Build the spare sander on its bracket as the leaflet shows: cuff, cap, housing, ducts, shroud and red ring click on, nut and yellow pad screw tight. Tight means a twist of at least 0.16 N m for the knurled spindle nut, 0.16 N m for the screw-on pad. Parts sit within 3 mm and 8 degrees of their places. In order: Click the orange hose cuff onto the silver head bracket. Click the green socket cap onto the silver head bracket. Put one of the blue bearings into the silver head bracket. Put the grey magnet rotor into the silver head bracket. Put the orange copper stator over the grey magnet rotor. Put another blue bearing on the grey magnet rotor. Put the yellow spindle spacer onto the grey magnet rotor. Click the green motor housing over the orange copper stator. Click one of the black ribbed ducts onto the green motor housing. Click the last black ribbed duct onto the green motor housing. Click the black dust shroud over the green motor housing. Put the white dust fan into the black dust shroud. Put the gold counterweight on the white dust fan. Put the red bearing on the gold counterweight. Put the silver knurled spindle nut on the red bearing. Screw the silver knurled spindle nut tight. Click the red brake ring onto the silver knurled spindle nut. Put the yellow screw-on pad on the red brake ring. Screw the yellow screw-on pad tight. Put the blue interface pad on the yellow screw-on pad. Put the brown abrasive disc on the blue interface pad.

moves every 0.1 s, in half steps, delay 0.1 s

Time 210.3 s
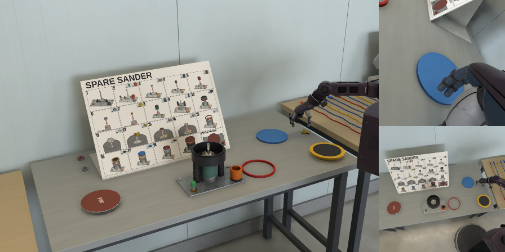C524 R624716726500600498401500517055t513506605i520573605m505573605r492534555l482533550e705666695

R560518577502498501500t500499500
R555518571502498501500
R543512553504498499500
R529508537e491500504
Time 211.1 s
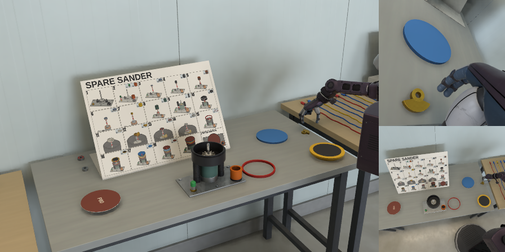C524 R638721745500600500401500514054t513506605i520572605m506573605r492534555l482533550e705668694

R494504492
R489514487
R479528478
R474538474500498500500
R477544477
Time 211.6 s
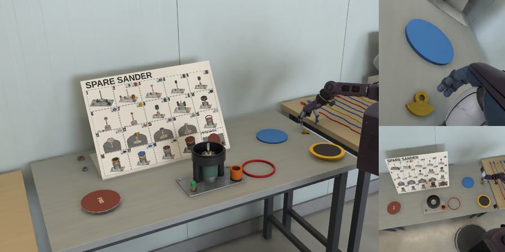C524 R636724743500600500401500514054t513506605i520572605m506573605r492534555l482533550e705669694

R485540486500498500500
R494528492
R499516496
hold
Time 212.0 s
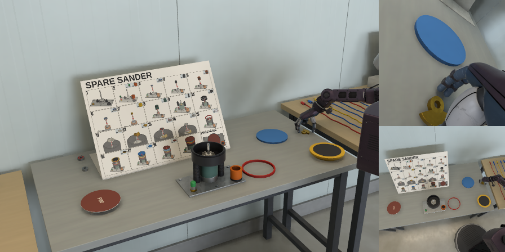C524 R633732740500600500401500513054t513506605i520572605m506573605r492534555l482533550e703673694

R501502498
hold
Rm499500500
hold
Rt500504500i500495500m500495500
R501498498
Rt500504500
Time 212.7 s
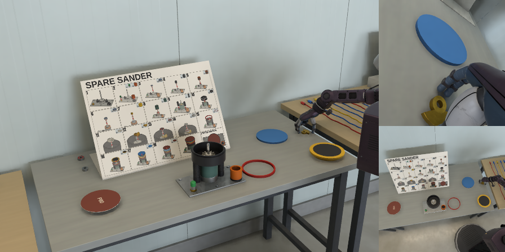C524 R633732740500600500401500513052t513507605i520571605m505572605r492534555l482533550e703673694

Rt500504500i500495500m500495500
Rt500504500i500495500m500495500
Rt500504500m500495500
Rt500504500i500495500m500495500
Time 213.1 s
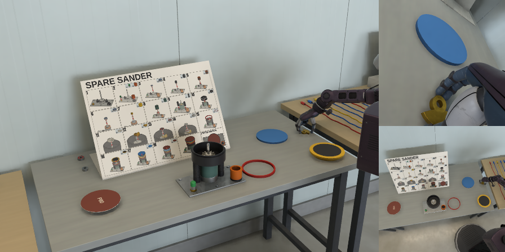C524 R633732740500600500401500513041t513512605i520565605m506565605r492534555l482533550e703673694

Rt500504500i500495500m500495500
Rt500504500i500495500m500495500
Rt499500500i500494500m500501500
Rt500507499i500497499m500498499
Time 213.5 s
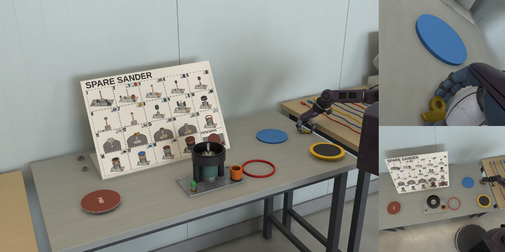C524 R633732740500600500401500513035t513514605i520562606m506562605r492534555l482533550e703673694

Rt501514497i499495498m500495498r500500498l500500498
Rt502518496i499494498m499492498l501500498
Rt501513498m500494499r500500498
Ri499492499m500493499r500500498l501500498
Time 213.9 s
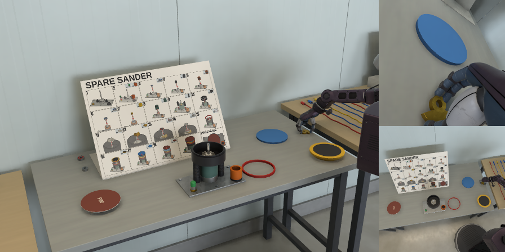C524 R633732740500600500401500513033t513516604i520562605m505561605r492534553l482533548e703673694

R499494498t501513498r500500498
R501472498500502500500m500493498r500500498l500500498
R504444499500506500500t501515497r500500498l500500498
R516424502500516500500r500500498
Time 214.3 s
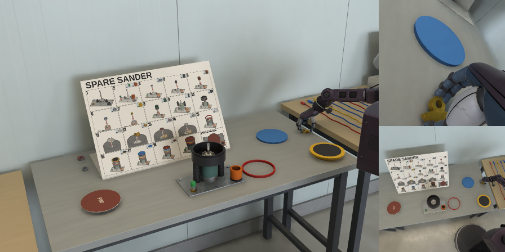C524 R633729740500600500401500514033t513515605i520561605m505561605r492534551l483533546e703672694

R526416505500526500500t502516497i499492499r500500498l500500498
R531414507500532500500t502518496i499491498m500492497r500500498
R532416505500532500500t502519496i499490498l500501499e542460489
R526434503500526500500r499501498l500501499
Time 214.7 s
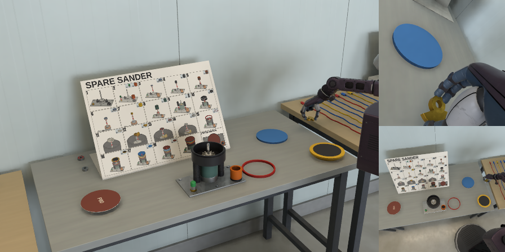C524 R637715741500600500404500529033t513515605i520561606m505560605r492534549l482533544e710666693

R516456502500518500500
R506478500500510500500
hold
R501498498
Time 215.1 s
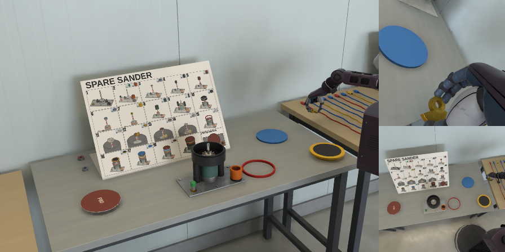C524 R641705742500600500409500542032t513515605i520561605m506560605r491535547l482534543e715661692

hold
hold
R499494498
R499482498e500484500
R499464498e500466500
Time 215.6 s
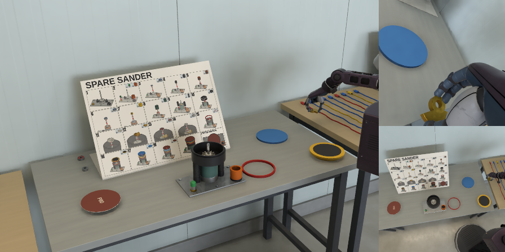C524 R642705742500600500409500542032t513515605i520561605m506560605r491535547l482534543e715661692

R499448496e500452500
R499440496e500450500
R501440498e500450500
R501446498e500450500
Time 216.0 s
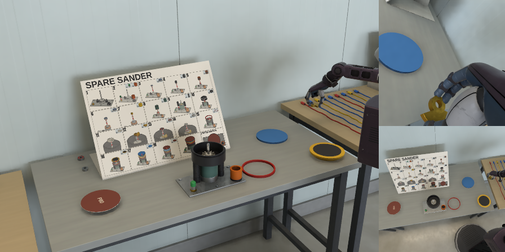C524 R641696742500600500409500542032t513515605i520561605m506560605r491535547l482534543e715653692

R499452498e500450500
R499454498e500452500
R499466498e500458500
R499482498
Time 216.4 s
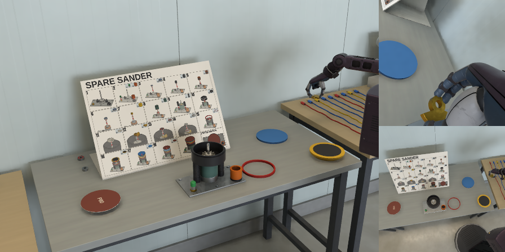C524 R641686742500600500409500542032t513515605i520561605m506560605r491535547l482534543e715643692

hold
hold
hold
hold
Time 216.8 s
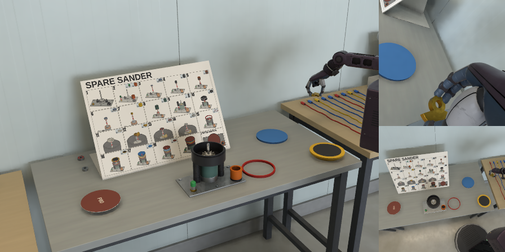C524 R641684742500600500409500542032t513515605i520561605m506560605r491535547l482534543e714640692

hold
B501505502
B502513506
B502523511
R494496492 B503533515
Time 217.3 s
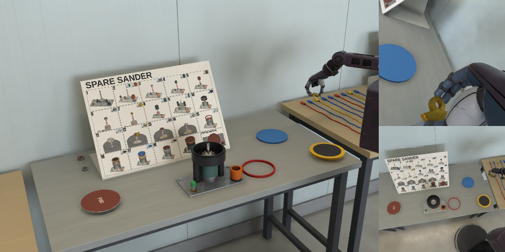C524 R639684741499600500409500542032t513515605i520561605m506560605r491535547l482534543e712640691

B504542519
B505549523
B506557527
B506562529
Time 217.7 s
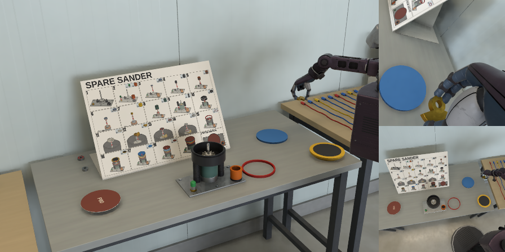C524 R618684728500600500407500537032t513515605i520561605m506560605r491535547l482534543e694640682

B506567530
B506570532
B507572533
B507573534
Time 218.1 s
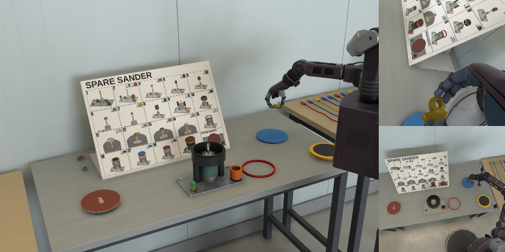C524 R585684705500600500404500528032t513515605i520561605m506560605r491535547l482534543e664640666

B507571533
B506569533
B506566531
B506562529
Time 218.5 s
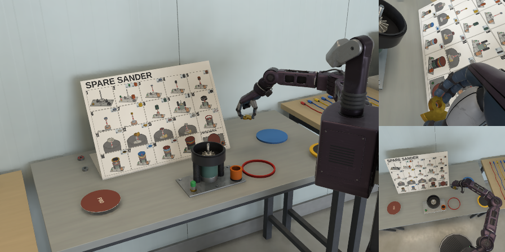C524 R550684677500600500402500519032t513515605i520561605m506560605r491535547l482534543e634640646

B505556526
B505549522
B504540518
B503531514
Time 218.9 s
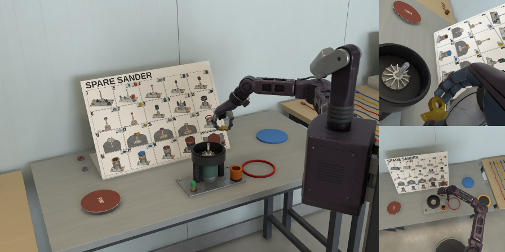C524 R525684651500600500401500512032t513515605i520561605m506560605r491535547l482534543e611640627

B502521510
B502511506
hold
hold
